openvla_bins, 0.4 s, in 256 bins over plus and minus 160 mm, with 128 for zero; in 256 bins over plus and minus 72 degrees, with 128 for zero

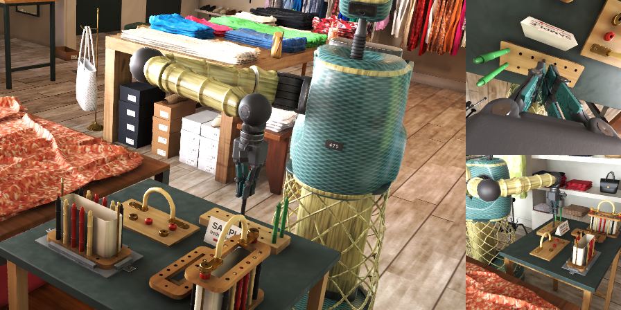R 35 96 1592, -10 93 36, -84 -27 48, 7. Base. Camera 801, 10 -93 -36

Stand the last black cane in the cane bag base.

129 121 126 128 128 128 1 128 128 128
